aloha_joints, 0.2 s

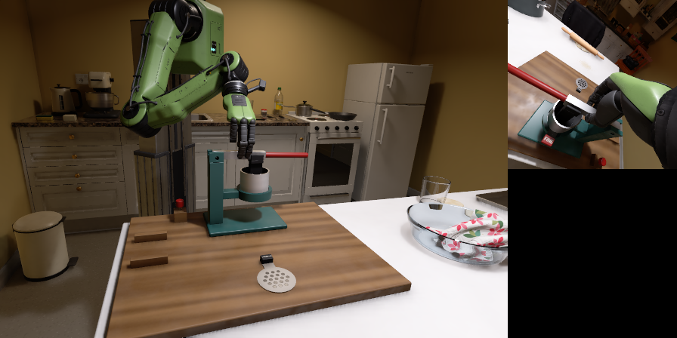R joints 1 32 130 -109 57, 414 -345 213, -1 -3 -100, 61 -79 1, 11, tips 14 33 125, 23 58 125, 5 59 126, -10 43 56. Torso joints 883. Base. Camera 715 -972 383, -38 88 -29, 91 41 4
[0.018, 0.558, 2.262, -1.907, 1.002, 0.11, 0.014, 0.033, 0.125, 0.023, 0.058, 0.125, 0.005, 0.059, 0.126, -0.010, 0.043, 0.056, 0.883, 0.000, 0.000, 0.000]

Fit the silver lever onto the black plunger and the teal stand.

[0.011, 0.558, 2.260, -1.900, 1.007, 0.00, 0.019, 0.054, 0.117, 0.021, 0.045, 0.120, 0.006, 0.052, 0.123, -0.010, 0.043, 0.056, 0.883, 0.000, 0.000, 0.000]
